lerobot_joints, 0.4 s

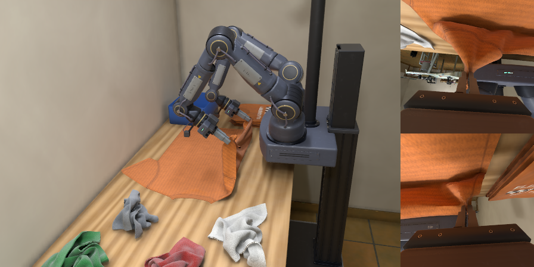R joints 4 58 -7 101 -13 77 11, 269 -221 93, -84 1 -54, -2 -100 0, 4. L joints -3 43 -10 103 -12 86 8, 287 231 183, -79 1 -61, -1 -100 0, 4. Torso joints 571. Base. Camera 26 1501 809, 26 -87 -41, -96 -26 -5
{"right_j1.pos": 3.9, "right_j2.pos": 58.1, "right_j3.pos": -7.0, "right_j4.pos": 101.0, "right_j5.pos": -13.5, "right_j6.pos": 77.4, "right_j7.pos": 11.1, "right_grip.pos": 3, "left_j1.pos": -2.8, "left_j2.pos": 43.2, "left_j3.pos": -10.0, "left_j4.pos": 103.5, "left_j5.pos": -12.2, "left_j6.pos": 85.8, "left_j7.pos": 8.4, "left_grip.pos": 4, "t1.pos": 571.1, "forward.pos": 0.0, "left.pos": 0.0, "turn_left.pos": 0.0}

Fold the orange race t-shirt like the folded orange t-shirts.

{"right_j1.pos": 5.0, "right_j2.pos": 64.7, "right_j3.pos": -7.2, "right_j4.pos": 92.1, "right_j5.pos": -12.2, "right_j6.pos": 87.1, "right_j7.pos": 9.9, "right_grip.pos": 0, "left_j1.pos": -0.9, "left_j2.pos": 54.6, "left_j3.pos": -9.8, "left_j4.pos": 88.8, "left_j5.pos": -11.1, "left_j6.pos": 96.1, "left_j7.pos": 6.2, "left_grip.pos": 0, "t1.pos": 571.1, "forward.pos": 0.3, "left.pos": 0.0, "turn_left.pos": 0.0}
